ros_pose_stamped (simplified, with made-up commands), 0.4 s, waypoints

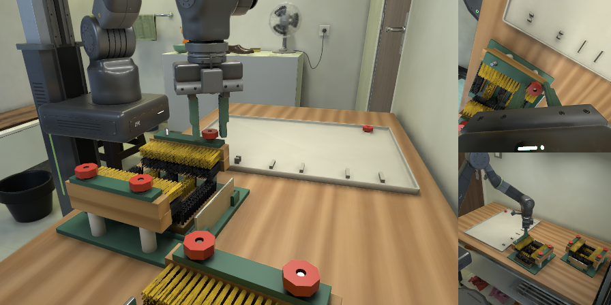R 487 -301 121, 0 0 -100, 84 54 0, 38. Base. Camera 693 -799 301, -30 88 -38, 95 32 -1
pose: {position: {x: 0.4870, y: -0.3015, z: 0.1209}, orientation: {x: -0.479, y: -0.878, z: -0.001, w: 0.002}}
gripper: {position: 0.0376}
base: {forward: 0.0000, left: 0.0000, turn_left: 0.000}

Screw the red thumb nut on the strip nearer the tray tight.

pose: {position: {x: 0.4870, y: -0.3014, z: 0.1210}, orientation: {x: -0.480, y: -0.877, z: -0.001, w: 0.001}}
gripper: {position: 0.0156}
